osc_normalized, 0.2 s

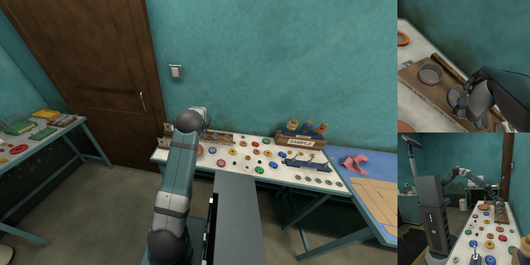R 56 -681 849, 0 0 -100, -2 -100 0, 12, tips 18 28 107, 18 66 108, 7 44 72. Base. Head -79 39. Camera -44 89 1497, 14 -76 -63, -98 -19 0

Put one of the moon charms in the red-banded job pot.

[0.005, 0.007, 0.005, 0.000, 0.000, 0.000, 0.75, 0.000, 0.000, 0.000, 0.004, -0.009, 0.001, 0.000, 0.000, 0.000, 0.000, 0.000, 0.000, 0.000, 0.000]
